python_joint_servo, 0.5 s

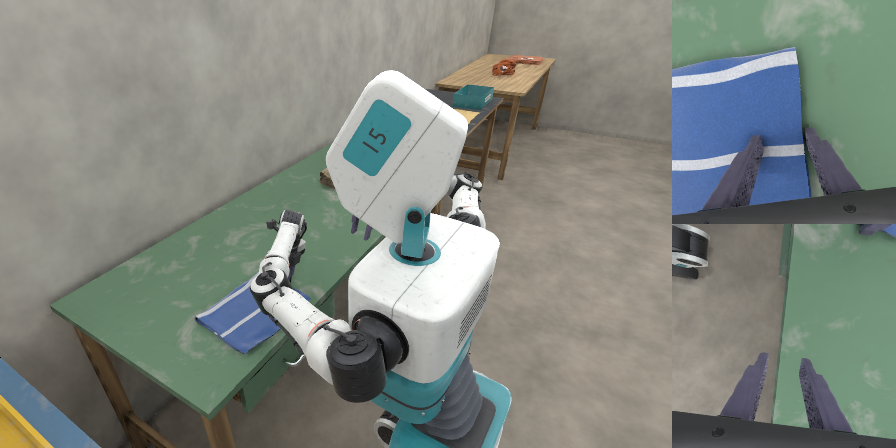R joints 68 73 -51 118 -94 100 -50, 419 -350 931, 18 1 -98, 98 2 18, 40. L joints 79 -15 -81 47 -119 90 61, 558 -88 817, 22 8 -97, 0 -100 -8, 55. Torso joints 292. Base. Camera -202 632 1681, 51 -69 -52, -81 -58 -2
right.servo_j([1.191, 1.276, -0.896, 2.060, -1.641, 1.752, -0.865])
right.gripper.move(0.040)
left.servo_j([1.385, -0.257, -1.410, 0.827, -2.076, 1.567, 1.057])
left.gripper.move(0.055)
torso.move(0.292)
base.move(0.000, 0.000, 0.000)

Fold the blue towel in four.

right.servo_j([1.191, 1.274, -0.896, 2.058, -1.641, 1.753, -0.866])
left.servo_j([1.381, -0.249, -1.417, 0.836, -2.080, 1.568, 1.065])
left.gripper.move(0.046)
